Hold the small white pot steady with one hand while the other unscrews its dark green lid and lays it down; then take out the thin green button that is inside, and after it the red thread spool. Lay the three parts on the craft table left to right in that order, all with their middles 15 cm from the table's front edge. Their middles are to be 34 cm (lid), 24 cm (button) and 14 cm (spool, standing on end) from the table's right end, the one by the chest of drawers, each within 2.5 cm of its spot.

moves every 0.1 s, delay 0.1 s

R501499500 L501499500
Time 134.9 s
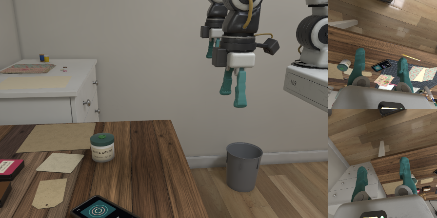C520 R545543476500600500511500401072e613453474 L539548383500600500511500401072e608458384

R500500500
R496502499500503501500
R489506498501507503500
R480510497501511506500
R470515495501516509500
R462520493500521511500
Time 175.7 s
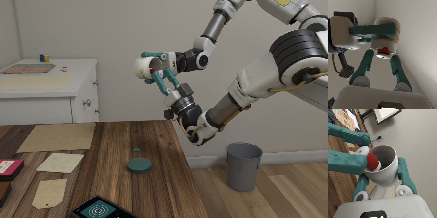C520 R490545449419505441486402511061e577482502 L501545443445429543438500421038e569525381

hold
hold
hold
hold
hold
hold
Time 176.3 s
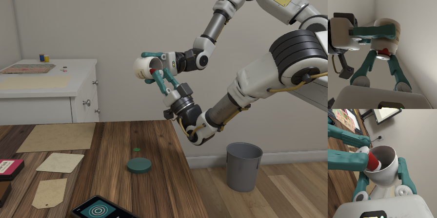C520 R490545449419505441486402511061e577482502 L501546443445429544438500421025e569526381

hold
L502498499
L503495497
R501499500 L506492495
R497500503 L514492489498499498500
R492501506 L520494485496499494500
R487505506497501498500 L519499485491498487500
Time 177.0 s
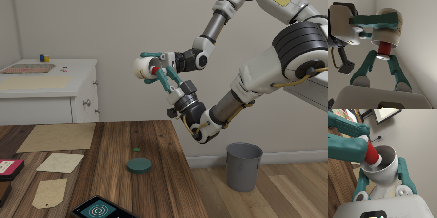C520 R488545450419505441487402511061e576483503 L505543439442432545439500421025e569519376

R483510504494503495500 L514502488487497482500
R480520496487507489500 L510505490484496478500
R478528488481510484500 L508508492484496477500
R477534482476512481500 L505510493484496476500
R478535481476513480500 L503512494484496475500
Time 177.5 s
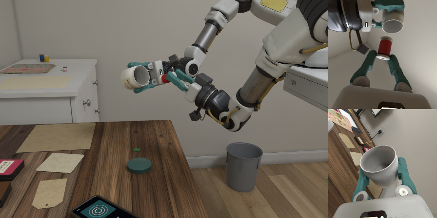C520 R478556448414507449471411536061e569496502 L510547435421469553444500417025e574499366

R479536481476513480500 L499515495485496475500
R479535481476512480500 L498517496486496475500
R478536481475512479500 L495518496486497475500
R479536481475512479500 L495518496485497474500
R480538480475512479500 L495519495485497474500
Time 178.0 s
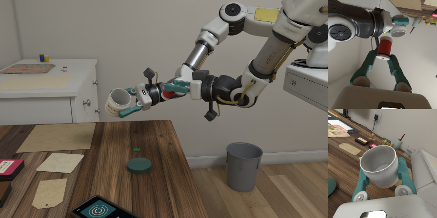C520 R466574439409518462458447574061e562514494 L508555432415518550449501414025e581484368

R482540478474510481500 L497519495486497474500
R487542476474506483500 L497518495486496474500
R492542475475503485500 L497518496486497474500
R496536481480501489500 L498515497487497477500
R499528488487501493500 L499512497489498481500
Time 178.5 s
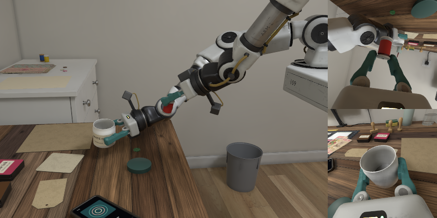C520 R459594428412527461458493590061e561537483 L506565430430562536454501411025e585475380

R501520494493500497500 L500506498493498489500
R501513497497500499500 L500501499497499495500
R501507499
hold
hold
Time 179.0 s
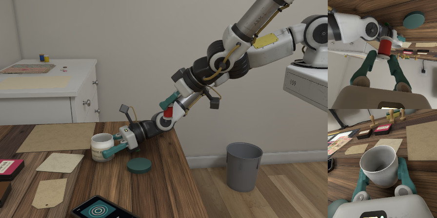C520 R458600427412526460458500591061e563545478 L505567430436571531456500410025e586473387

hold
hold
R502500499500500499511
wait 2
R501498500501500500500
R502497500
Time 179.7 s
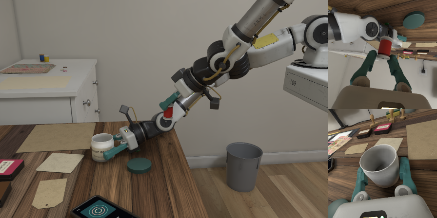C520 R458601426413527460458500591072e563545478 L505567430436571531456500410025e586473387

R507495502
R515493506
R526487513
R536483521e501469547
R539480536500502499500e507464553
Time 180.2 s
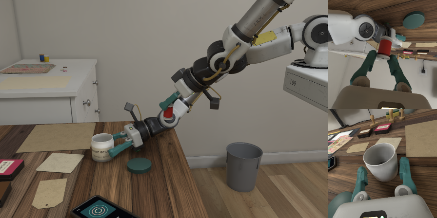C520 R465598430412527460459500591072e563537492 L505567430436571531456500410025e586473387

R536478550501503497500 L501500500
R530478559502504496500 L498501504
R526478562502504495500 L493504511
R524479563502505495500 L484508521
R523478565502505494500 L476513530
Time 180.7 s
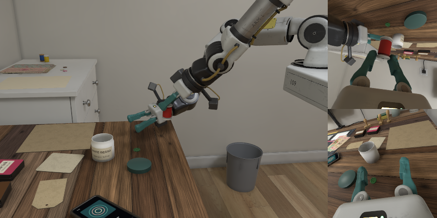C520 R482588455412534466464500593072e573518516 L503568433437571531456500410025e584476391

R520479566503504493500e532465531 L470515537500500499500
R516480566503503492500e533465525 L468517541
R512482561503503492500 L468519543499500500500
R510485553502502493500 L469522542499500500500
R507488538502501495500 L473528537
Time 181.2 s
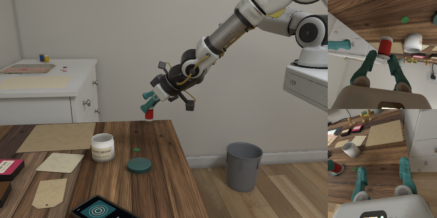C520 R490579486415545474470500596072e589504528 L488577452438572531456500410025e578497412

R505491524501501496500 L479536529
R502495511 L487538520
L492532512
L497522507
L500515503
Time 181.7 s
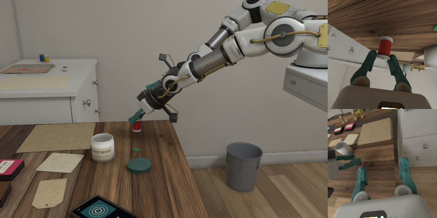C520 R492576495417550475471501596072e593502530 L479594463438573530456500410025e577526418

L502507500
L502503498
hold
L502499499500500500519
hold
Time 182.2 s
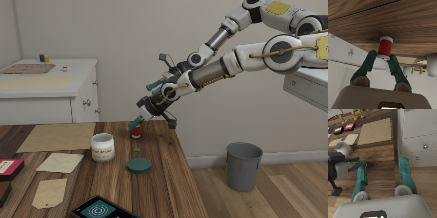C520 R492576495417550475471501596072e593502530 L479597464438572530456500410025e578529417

hold
hold
hold
hold
L502498498
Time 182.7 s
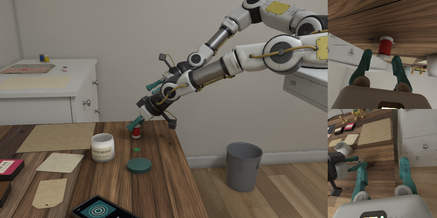C520 R492576495417550475471501596072e592502530 L479597464438572530456500410044e578529417

L505494496
L510487494
L517474491
L523463489500500500528
L524455489
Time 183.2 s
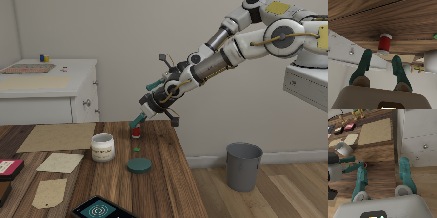C520 R492576495417550475471501596072e593502530 L483591462438572531456500410044e578509418

L521454490
L515463492
L509475494
L504488497
hold
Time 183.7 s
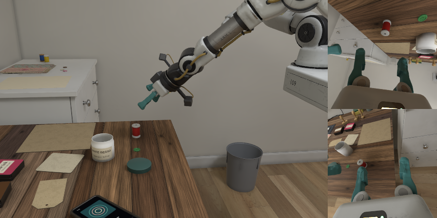C520 R492576495417550475471501596072e592502530 L491574458438572531456500410072e583491415

hold
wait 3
R502498499
hold
R501498499
hold
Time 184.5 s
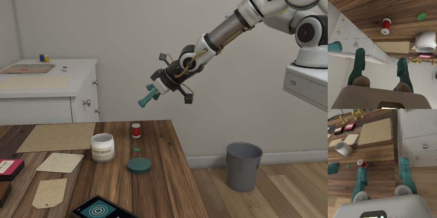C520 R492576495417550475471501596072e593501530 L491573458438572530456500410072e583491415

hold
hold
hold
hold
hold
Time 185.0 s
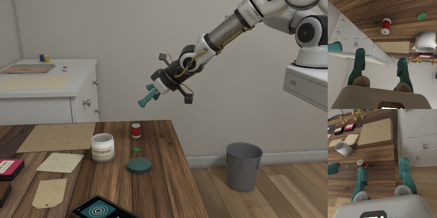C520 R492576495417550475471501596072e593501530 L491573458438572530456500410072e583491415

hold
hold
hold
hold
hold
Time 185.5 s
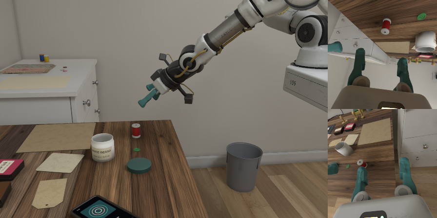C520 R492576495417550475471501596072e593501530 L491573458438572530456500410072e583491415

done
